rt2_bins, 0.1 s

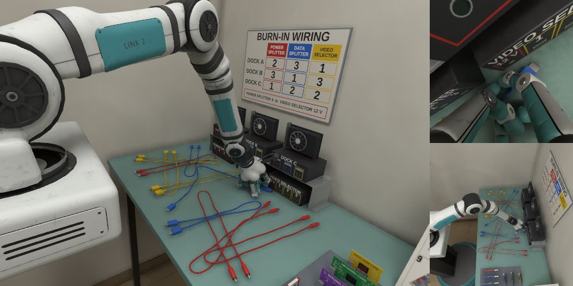R 762 192 814, 62 0 -79, -79 -1 -62, 38, tips 0 28 100, 9 -5 146, 16 22 108, -16 22 108, -9 -3 147. Base. Camera 106 -379 1305, 55 75 -36, 82 -57 6

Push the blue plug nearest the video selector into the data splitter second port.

0 126 127 128 128 129 128 193 128 128 128 128 130 128 128 128 128 128 128 128 128 128 128 128 128 128
